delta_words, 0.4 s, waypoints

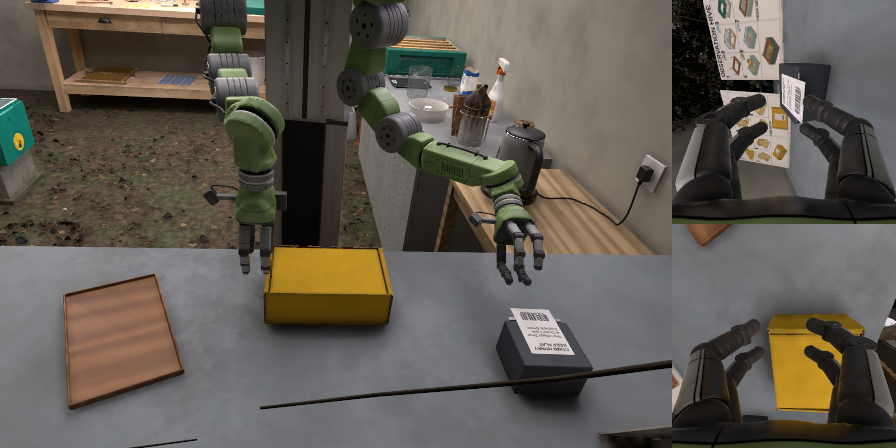R -113 532 707, 0 100 -6, -5 6 100, 50, tips 18 -33 147, 18 33 147, -18 33 147, -18 -33 147. L 404 546 725, -4 33 -94, 3 94 33, 40, tips 18 28 147, 18 -28 147, -18 -28 146, -18 28 146. Base. Camera 674, 3 54 84, 100 -6 0

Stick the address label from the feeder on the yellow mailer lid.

R left 3 down 1 near 3 tipaway 0 close 1t500500500i500500500m500500500r500500500 L right 7 near 2 tipnear 1 ccw 4 tipleft 1 close 1t500500500i500500499m500501500r500501500 B500500500
